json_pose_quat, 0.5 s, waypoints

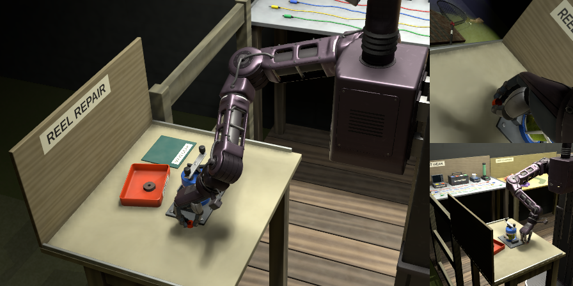R 439 117 42, 0 0 -100, 99 16 0, 11, tips 13 26 104, 21 48 105, 5 50 105, -8 36 47, -19 35 43. Base. Camera -99 1067 1075, 35 -73 -59, -92 -39 -6
{"arm": {"position": [0.439, 0.117, 0.042], "rotation": [0.000, 0.649, 0.761, 0.000], "gripper": 0.011, "thumb": [0.013, 0.026, 0.104], "index": [0.021, 0.048, 0.105], "middle": [0.005, 0.050, 0.105], "ring": [-0.008, 0.036, 0.047], "little": [-0.019, 0.035, 0.043]}, "base": [0.000, 0.000, 0.000]}

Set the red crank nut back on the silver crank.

{"arm": {"position": [0.443, 0.102, 0.140], "rotation": [0.000, 0.499, 0.867, -0.001], "gripper": 0.000, "thumb": [0.014, 0.034, 0.102], "index": [0.020, 0.045, 0.105], "middle": [0.006, 0.047, 0.104], "ring": [-0.008, 0.036, 0.048], "little": [-0.018, 0.035, 0.043]}, "base": [0.001, 0.000, 0.001]}
